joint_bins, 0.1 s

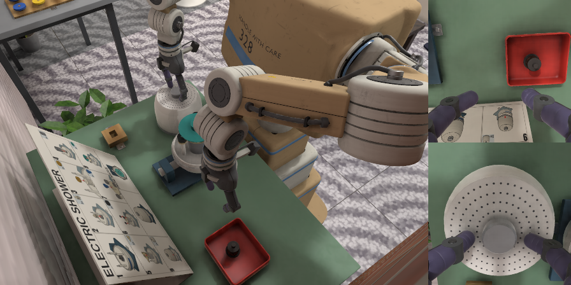R joints 119 22 -112 138 -64 9 114, 261 -181 127, 0 0 -100, 1 100 0, 50, tips 0 -34 146, 0 33 147. L joints 127 25 -118 111 -67 25 84, 370 203 185, 0 -1 -100, 1 100 -1, 44, tips 0 31 146, 0 -30 146. Torso joints 462. Base. Camera 565 477 831, -33 -49 -80, -83 56 0

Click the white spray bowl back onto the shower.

128 128 128 128 128 128 128 102 128 128 128 128 128 128 128 128 128 128 128 128 128 89 128 128 128 128 128 128 128 128 128 128
